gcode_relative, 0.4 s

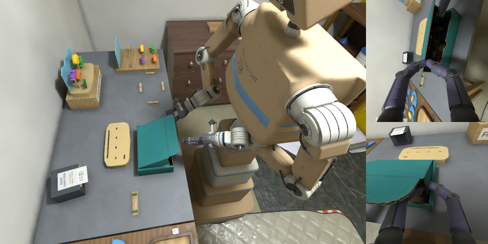R 390 -111 90, 86 16 -49, 10 -99 -14, 0, tips 0 -7 145, 0 7 146. L 308 65 166, 81 -33 -49, -57 -21 -79, 0, tips 0 5 146, 0 -6 146. Base. Camera 442 512 926, -15 -58 -80, -98 16 7

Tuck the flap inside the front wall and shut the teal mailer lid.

T2 G91 G1 X2.4 Y-44.4 Z8.9 A7.4 B-3.1 C-7.9 S0.0
T2 M100 (thumb) 0.0 4.5 2.4
T2 M100 (index) 0.0 -6.8 3.6
